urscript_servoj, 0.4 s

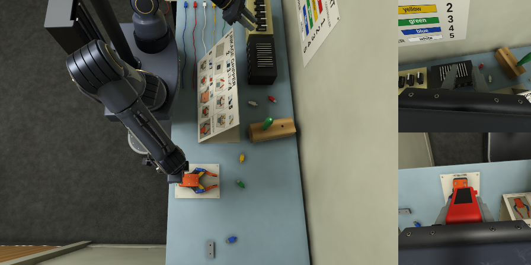R joints 15 -3 -46 125 -17 41 -50, 177 -470 988, 1 0 -100, 2 100 0, 42. L joints 3 13 34 127 77 -27 93, 472 62 1125, 76 -25 -61, -31 -95 0, 28. Torso joints 576. Base. Camera 257 -612 1917, 0 30 -96, 100 -3 -1
servoj([0.2694, -0.0604, -0.8053, 2.1747, -0.2965, 0.7126, -0.8671]) # right
rq_move(158) # right
servoj([0.0529, 0.2345, 0.5870, 2.2225, 1.3369, -0.4647, 1.6191]) # left
rq_move(189) # left
set_torso([0.576])
set_base([0.000, 0.000, 0.0000])

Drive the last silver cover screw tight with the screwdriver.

servoj([0.2625, -0.0746, -0.8007, 2.1787, -0.3203, 0.7187, -0.9323]) # right
rq_move(181) # right
servoj([0.0530, 0.2348, 0.5869, 2.2228, 1.3349, -0.4648, 1.6206]) # left
